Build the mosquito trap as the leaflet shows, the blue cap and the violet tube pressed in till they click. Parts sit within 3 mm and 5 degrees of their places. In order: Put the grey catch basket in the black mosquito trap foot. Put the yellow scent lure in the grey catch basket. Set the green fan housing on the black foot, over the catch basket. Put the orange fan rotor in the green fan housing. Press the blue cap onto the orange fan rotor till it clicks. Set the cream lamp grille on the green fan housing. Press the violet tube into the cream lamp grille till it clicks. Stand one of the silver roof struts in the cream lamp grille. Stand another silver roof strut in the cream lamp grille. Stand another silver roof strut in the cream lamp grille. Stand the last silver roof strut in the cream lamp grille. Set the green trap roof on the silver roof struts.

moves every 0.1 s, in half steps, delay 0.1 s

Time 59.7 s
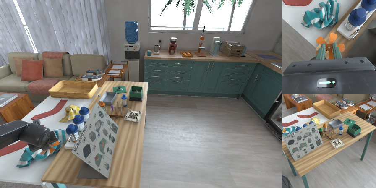C533 R367661366466585541577500564021e383552272

R545408504500512500500
R568424505500516500500
R586444506500522500500
R600470507500526500500
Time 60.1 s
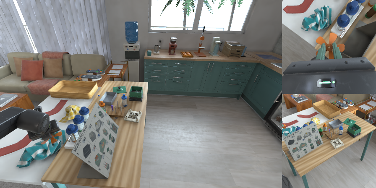C533 R379642366471585544583500555021e385552258

R606490507500526500500
R609504504500528497500
R609510499500528497500
R609512490500528500500
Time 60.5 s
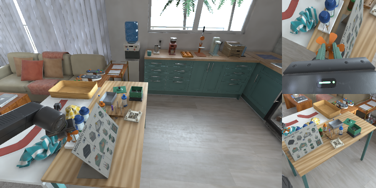C533 R403640367480585549593500537021e384552258

R609514482500530500500
R607514473500530497500
R603512463500530497500
R599512453499530499500
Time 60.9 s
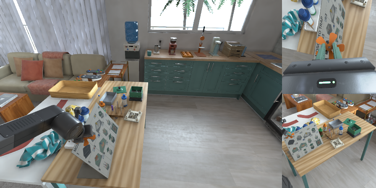C533 R427642362492585553599500516021e384552262

R595512446500528500500
R591514439500528500500
R587518434499528499500
R581526434499526499500
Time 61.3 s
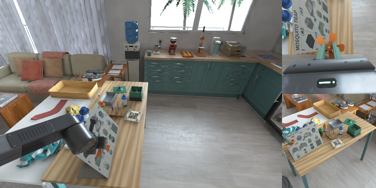C533 R447645350503585553600501494021e384552263

R577540438499524499500
R568560447499522499500
R555578456499518499500
R538586470499512499500
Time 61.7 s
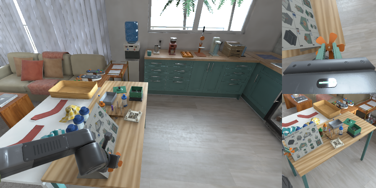C533 R464655337512585552597500477021e389552267

R519584482500508500500
R507564490
R502540496
R497516500
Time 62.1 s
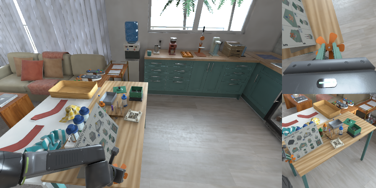C533 R468671333515585551596500472021e400553275

R497504500
hold
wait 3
R496498501
hold
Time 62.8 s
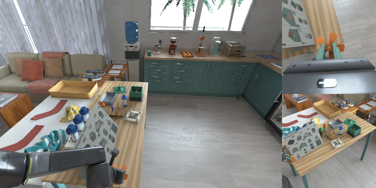C533 R468672333515585551596500472021e402554277

hold
R499500501
hold
hold
B500498501
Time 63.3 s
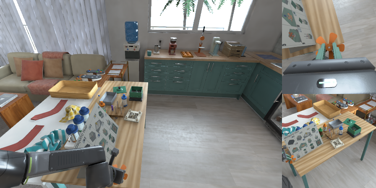C533 R468672334515585551596500472021e401554277

B498494503
B496487507
B494480511
B493473515
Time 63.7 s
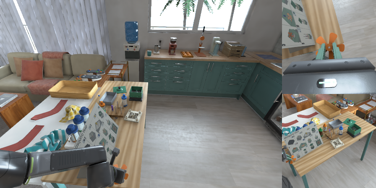C533 R469672334514585551596500473021e404554276

B491467518
B489461521
B488456524
B487451527
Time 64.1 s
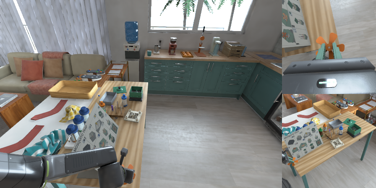C533 R478672334511585552598500479021e416554272

B486447530
B485443532
B484439534
B483436536
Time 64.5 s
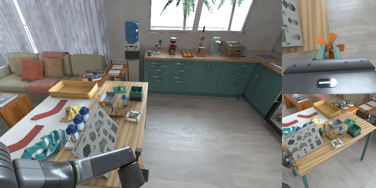C533 R493672334507585553599500487021e437554268

B483434537
B482432537
B482431537
B482432538
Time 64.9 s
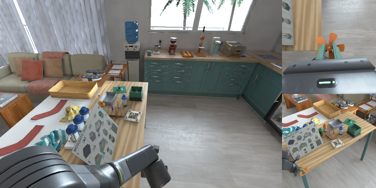C533 R512672337501585553600500499021e464554265

B483433538
B483434537
B483435535
B484438534
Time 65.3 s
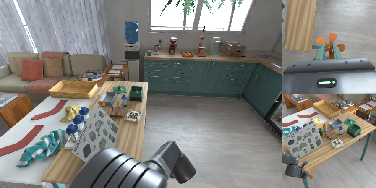C533 R531672342494585553599500510021e491554265

B485442532
B486446530
B486450528
B488454525
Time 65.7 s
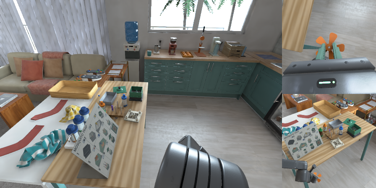C533 R547672349489585552598500520021e515554267

B489460522
B491466519
B492472516
B494479512
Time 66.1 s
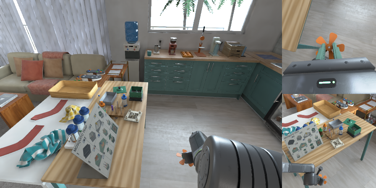C533 R557672354485585551596500527021e531554270

B496486508
B498492504
B499495503
B501488507
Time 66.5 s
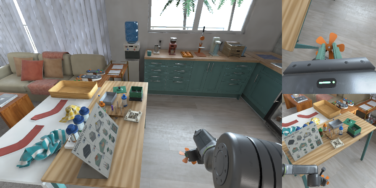C533 R561672356484585551595500530021e537554272

B502475513
B504461520
B505451526
B506445530
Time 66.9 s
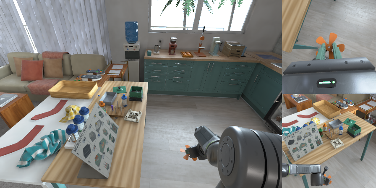C533 R564672362482585550594500533021e544554278

B506442532
B506442532
B506445530
B505452526
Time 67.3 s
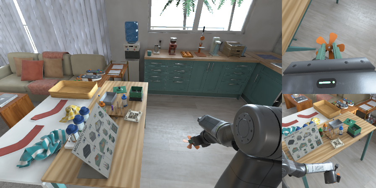C533 R573672380477585548591500542021e561554294

B504463520
B503476513
B501489506
B501496503
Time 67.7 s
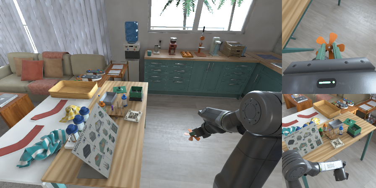C533 R578673393474585546588500548021e571554305

B503495503
B506490506
B509484510
B513479513
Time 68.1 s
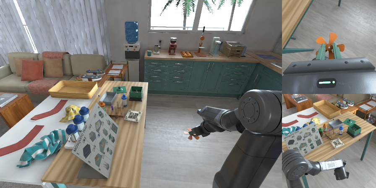C533 R577672395474585546587500549021e572554308

B515475515
B518471517
B520467520
B523463523
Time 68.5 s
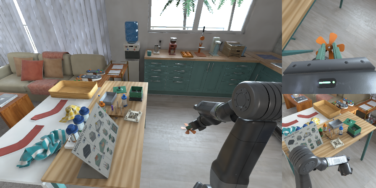C533 R576672407472585545585500553021e574554320

B525459525
B527456527
B530453530
B532450531
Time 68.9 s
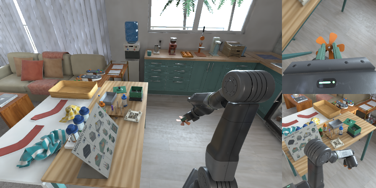C533 R571672427468585543580500559021e577554339

B533448533
B534446534
B536443535
B537441536
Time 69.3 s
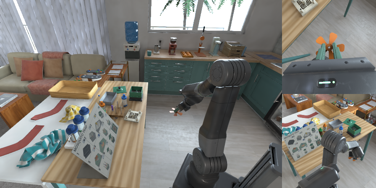C533 R563672451464585539574500567021e577554365

B538440537
B539440538
B539440538
B539439538
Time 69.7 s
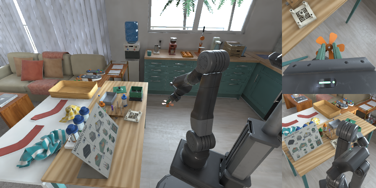C533 R551672479460585535566500575021e575554395

B539439538
B538440538
B538441537
B537442536
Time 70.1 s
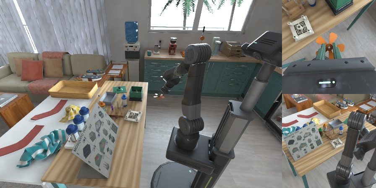C533 R535672506456585530556500583021e569554425

B536443535
B534445534
B533448532
B531451531
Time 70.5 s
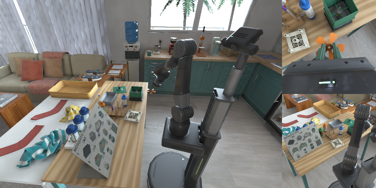C533 R518672528453585525547500588021e560554452

B529454529
B527457527
B525460524
B522463522
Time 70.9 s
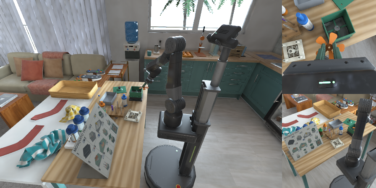C533 R501672545451585520539500592021e550554473

B520468520
B517472518
B514476515
B512481512
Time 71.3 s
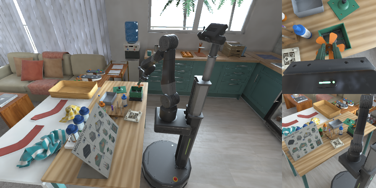C533 R489672557450585517533500594021e543554487

B509486509
B506490506
B503494503
hold
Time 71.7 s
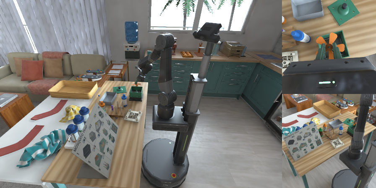C533 R483672561449585516530500595021e539554494

hold
hold
hold
hold
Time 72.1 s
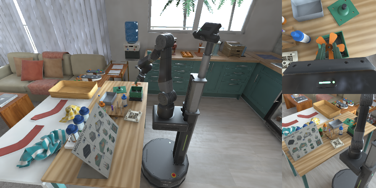C533 R483672562449585516530500595021e539554494

R500502500500496500500
R500506500500492500500
R500514503500486500500
R500522506500480500500
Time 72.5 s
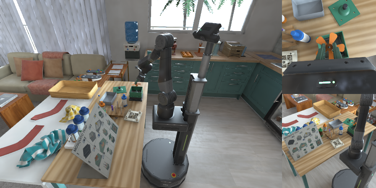C533 R483673562449585514527500596021e538554495

R500530508500476500500
R501536507500472500500
R501542507500476500500
R501544504500482500500
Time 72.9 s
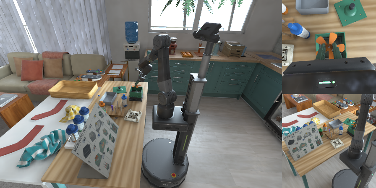C533 R483680564447585505509500600021e534557505

R500536500
R500524497
R501510499
R501502499
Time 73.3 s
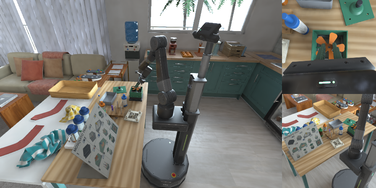C533 R483688565447585500501500600021e530560514

hold
hold
R500506497500498500500
R500514497
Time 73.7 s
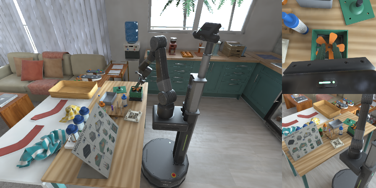C533 R483688565447585500501500600021e530560514

R499516499
R500516497
R500514497
R500510497
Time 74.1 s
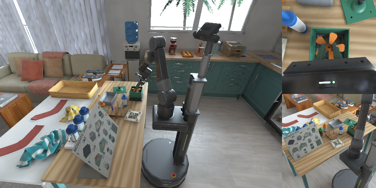C533 R483692564447585500500500600021e528562517

R500504497
hold
R501498499501500499504
hold
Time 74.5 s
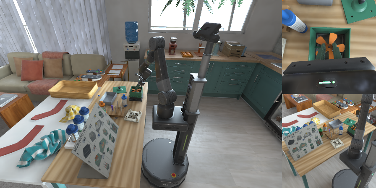C533 R483693564447585500500500600021e528563518

hold
R500500497
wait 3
R500510497
R500520497
